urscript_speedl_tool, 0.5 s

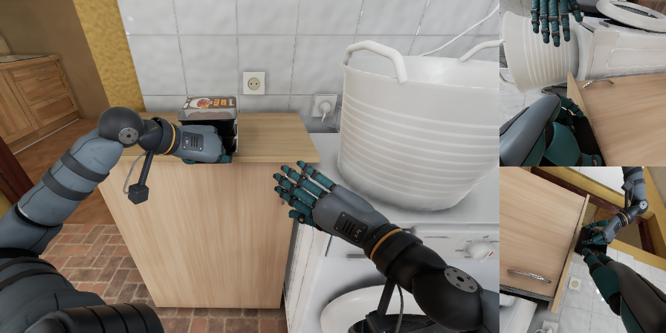R 155 286 332, 21 23 95, -94 -21 26, 29, tips 55 104 74, 27 143 97, 4 153 102, -18 145 97, -40 123 85. L -96 276 450, -2 67 74, -100 -1 -2, 47, tips 17 -4 125, 16 -88 125, 6 -43 74, -10 -40 66, -22 -39 60. Camera 301, 0 55 84, 100 0 0

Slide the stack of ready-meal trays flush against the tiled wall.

speedl(in_tool([0.001, 0.000, 0.001, 0.00, 0.00, 0.00]), a=5) # right
rq_move(177) # right
set_thumb([0.000, 0.000, 0.000]) # right
set_index([0.000, 0.000, 0.000]) # right
set_middle([0.000, 0.000, 0.000]) # right
set_ring([0.000, 0.000, 0.000]) # right
set_little([0.000, 0.000, 0.000]) # right
speedl(in_tool([-0.085, -0.021, 0.095, -0.33, -0.01, -0.29]), a=5) # left
rq_move(131) # left
set_thumb([-0.002, -0.001, 0.000]) # left
set_index([0.000, 0.000, 0.000]) # left
set_middle([0.000, 0.000, 0.000]) # left
set_ring([0.000, 0.000, 0.000]) # left
set_little([0.000, 0.000, 0.000]) # left
